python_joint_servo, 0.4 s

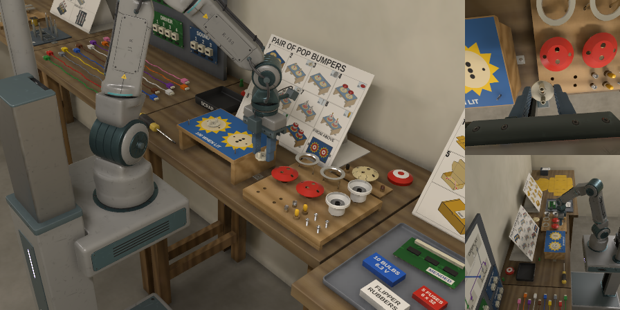R joints -19 12 -55 128 14 45 -44, 368 -184 94, 0 0 -100, -1 -100 0, 39. Torso joints 510. Base. Camera -474 -1009 821, 56 63 -53, 75 -66 1
arm.servo_j([-0.334, 0.212, -0.953, 2.240, 0.241, 0.788, -0.768])
arm.gripper.move(0.039)
torso.move(0.510)
base.move(0.000, 0.000, 0.000)

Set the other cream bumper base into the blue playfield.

arm.servo_j([-0.605, 0.176, -0.935, 2.272, 0.204, 0.773, -0.458])
arm.gripper.move(0.035)
torso.move(0.512)
